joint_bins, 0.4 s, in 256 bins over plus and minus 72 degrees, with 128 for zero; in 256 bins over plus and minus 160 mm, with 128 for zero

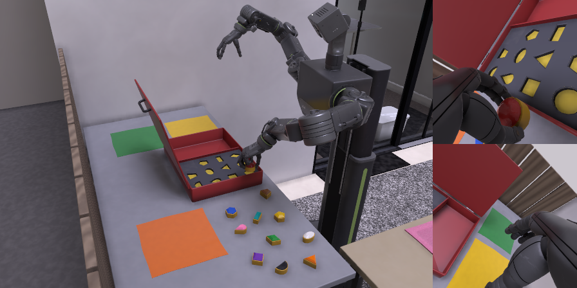R joints 46 110 -9 122 -73 81 -153, 353 -380 437, 0 0 -100, 100 0 0, 81, tips 13 -10 103, 18 89 104, 3 89 105, -11 90 102, -24 88 86. L joints 104 37 -125 134 37 -61 96, 412 72 127, 0 0 -100, -93 36 0, 35, tips 13 -15 104, 20 -63 105, 6 -62 105, -9 -35 47, -18 -35 43. Torso joints 730. Base. Camera 861 1223 951, -22 -83 -51, -96 27 -2

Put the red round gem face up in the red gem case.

128 128 128 128 128 128 128 255 128 128 128 128 128 128 128 128 128 128 128 128 128 128 128 118 117 128 121 119 139 118 66 128 128 128 128 128 128 128 128 128 128 128 128 128 128 128 128 128 128 128
